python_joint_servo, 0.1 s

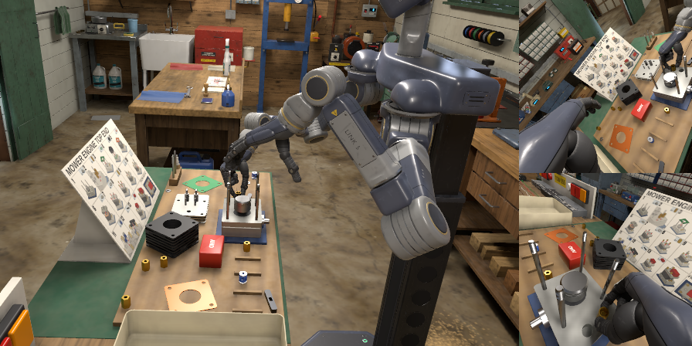R joints 56 48 -84 102 62 -62 15, 458 -75 100, -19 32 -93, 87 50 0, 5, tips 15 34 124, 16 62 125, 7 45 65, -10 42 58, -21 42 52. L joints 75 77 -45 111 91 -99 3, 403 297 338, 0 0 -100, -88 48 0, 96, tips 15 26 115, 21 -120 116, 4 -121 117, -13 -121 113, -29 -117 92. Torso joints 643. Base. Camera 456 1158 722, -4 -91 -41, -100 2 6
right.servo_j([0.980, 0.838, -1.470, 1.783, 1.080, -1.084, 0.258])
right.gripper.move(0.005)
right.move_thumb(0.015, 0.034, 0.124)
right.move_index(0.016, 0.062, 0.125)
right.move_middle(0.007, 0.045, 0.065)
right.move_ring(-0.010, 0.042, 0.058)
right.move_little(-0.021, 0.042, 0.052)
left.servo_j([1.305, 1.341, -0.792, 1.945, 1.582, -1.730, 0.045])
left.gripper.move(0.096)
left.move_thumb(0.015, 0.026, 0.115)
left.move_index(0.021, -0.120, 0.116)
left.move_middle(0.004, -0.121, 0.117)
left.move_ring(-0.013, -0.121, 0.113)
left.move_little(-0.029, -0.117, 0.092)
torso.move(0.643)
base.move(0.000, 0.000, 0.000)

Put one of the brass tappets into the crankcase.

right.servo_j([0.984, 0.827, -1.479, 1.774, 1.072, -1.076, 0.247])
right.gripper.move(0.000)
right.move_thumb(0.016, 0.039, 0.123)
right.move_index(0.017, 0.055, 0.123)
right.move_little(-0.021, 0.041, 0.053)
